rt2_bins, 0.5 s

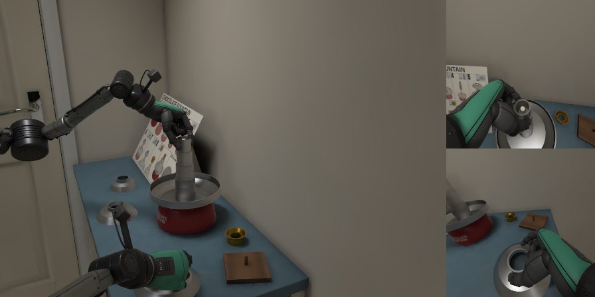R 526 -162 42, 14 69 -71, 98 -21 -1, 45, tips 15 7 124, 15 89 126, 6 44 74, -10 40 66, -21 39 59. L 676 75 238, 20 -47 -86, -91 -42 2, 22, tips 16 -20 124, 15 -68 125, 7 -45 63, -10 -43 56, -22 -41 51. Base. Camera 302 -835 567, 45 83 -33, 88 -48 0

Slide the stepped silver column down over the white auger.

0 128 128 124 128 128 128 162 128 131 128 128 124 128 128 128 128 128 128 128 128 128 128 128 128 128 128 128 128 156 128 137 128 128 118 128 128 128 133 128 130 132 128 129 130 128 128 128
